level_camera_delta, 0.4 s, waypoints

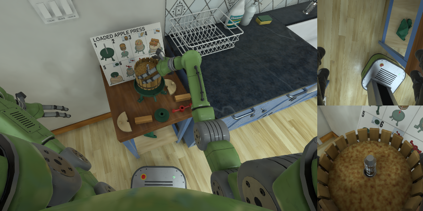R -52 564 531, -74 57 34, 42 0 91, 126, tips 19 -78 144, 18 76 144, -18 76 145, -18 -77 144. L -482 583 244, 3 99 15, 87 -10 48, 126, tips 18 74 147, 18 -74 147, -18 -74 147, -18 74 147. Base. Head 0 61. Camera 1569, 0 88 48, 100 0 0

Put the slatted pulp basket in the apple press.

R501536499500500500497t499533507i500454507m500453506r500542507 L500500499500500500500
